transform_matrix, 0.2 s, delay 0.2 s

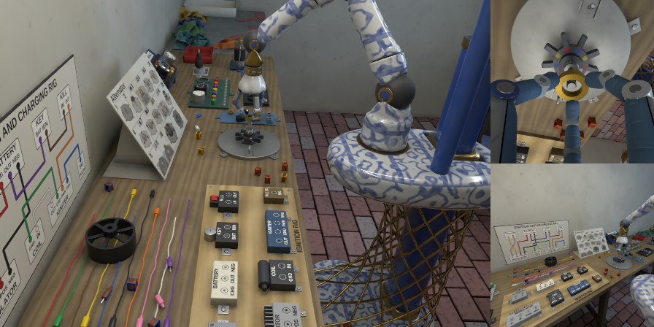R 467 -173 117, -2 0 -100, -98 20 2, 34, tips 0 -25 146, 22 13 146, -21 12 146. Base. Camera 533 1188 743, -4 -86 -52, -100 1 5
matrix: -0.199 -0.980 -0.016 0.467 -0.980 0.199 -0.002 -0.173 0.005 0.016 -1.000 0.117; gripper: 0.034; thumb: 0.000 -0.025 0.146; index: 0.022 0.013 0.146; middle: -0.021 0.012 0.146
base: 0.000 0.000 0.000

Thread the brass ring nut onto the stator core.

matrix: -0.057 -0.998 -0.007 0.468 -0.998 0.057 -0.005 -0.173 0.005 0.007 -1.000 0.092; gripper: 0.019; thumb: 0.000 -0.016 0.142; index: 0.009 0.005 0.140; middle: -0.009 0.005 0.141
